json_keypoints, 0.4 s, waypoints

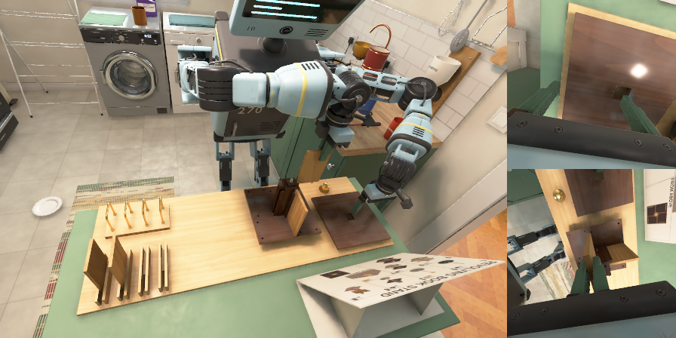R 426 84 302, 0 0 -100, 100 -1 0, 7. L 497 329 72, 0 0 -100, -1 -100 0, 104. Base. Camera 880 -309 749, -66 27 -70, 25 96 13
{"right": {"points": [426.5, 84.1, 422.0, 412.6, 84.0, 302.1, 439.9, 83.8, 302.0]}, "left": {"points": [496.5, 328.7, 191.6, 496.2, 266.6, 71.7, 497.0, 390.5, 71.5]}, "base": [0.0, 0.0, 0.000]}

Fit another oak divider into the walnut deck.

{"right": {"points": [426.3, 84.4, 354.9, 415.9, 84.2, 234.9, 436.2, 84.1, 234.9]}, "left": {"points": [496.5, 328.7, 191.6, 496.2, 266.6, 71.7, 496.9, 390.5, 71.6]}}
